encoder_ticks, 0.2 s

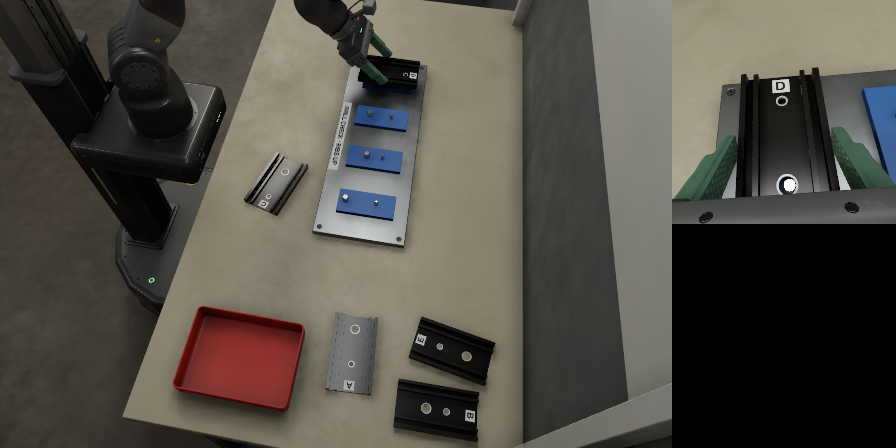R joints -26 35 98 103 -18 95, 564 185 65, 71 1 -70, 1 -100 0, 79. Torso joints 440. Base. Camera 622 -753 929, -9 49 -87, 98 18 0
1755,2443,3168,3220,1843,3127,79,440,0,0,2048

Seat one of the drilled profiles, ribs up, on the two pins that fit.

1753,2446,3168,3209,1842,3141,60,440,0,0,2048
